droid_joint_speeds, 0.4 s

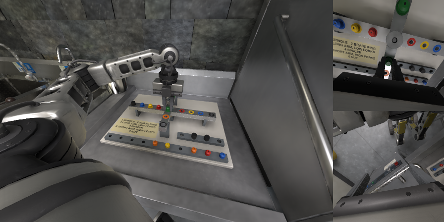R joints 154 75 -101 130 -41 116 -114, 211 -280 297, 0 0 -100, 0 100 0, 110. L joints 84 65 -72 109 -88 102 72, 409 302 127, 0 0 -100, 47 -88 0, 17. Torso joints 299. Base. Head 40 38. Camera 106 56 413, 60 51 -62, 64 -77 0

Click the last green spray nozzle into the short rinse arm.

[0.00, 0.00, 0.00, 0.01, 0.00, -0.01, 0.00, 0.00, -0.01, 0.01, 0.00, 0.01, -0.01, -0.01, -0.01, 1.00, 0.001, 0.000, 0.000, 0.000, 0.00, 0.00]
